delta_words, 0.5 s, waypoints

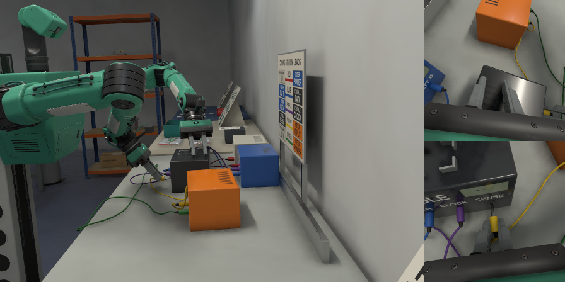R -198 360 1319, 61 79 -1, -1 -1 -100, 12. L -53 284 1317, 12 75 -65, -98 0 -18, 29. Base. Camera 1210, -1 18 98, 100 4 0

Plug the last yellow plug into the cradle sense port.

R right 8 tipaway 0 close 12 L left 2 down 15 tipaway 1 open 1 B500500500
